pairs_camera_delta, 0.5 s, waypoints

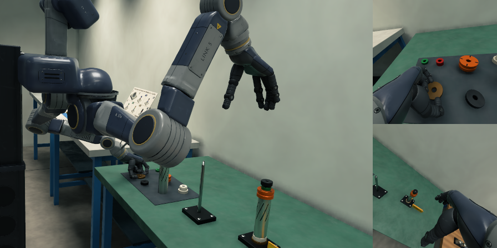R 142 -47 775, -8 98 19, 85 -3 53, 96, tips 15 -12 123, 21 106 124, 4 106 125, -13 107 122, -28 104 102. L -215 255 1530, 30 95 -12, -61 10 -78, 25, tips 17 -19 107, 17 -75 108, 6 -44 64, -10 -41 58, -21 -41 52. Base. Camera 549, 8 -98 -19

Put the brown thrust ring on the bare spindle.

R: position x=+0 y=+0 z=+0 rotation rx=+0.0 ry=+0.0 rz=+0.1 | L: position x=+27 y=-76 z=-40 rotation rx=-0.1 ry=+0.6 rz=+0.0 grip=-15 thumb thumb_x=+0 thumb_y=-15 thumb_z=-5 index index_x=+2 index_y=+15 index_z=-5 middle middle_x=+0 middle_y=-1 middle_z=-2 ring ring_x=-1 ring_y=-2 ring_z=-2 little little_x=+0 little_y=-1 little_z=-1 | base forward=+0 left=+0 turn_left=+0.0
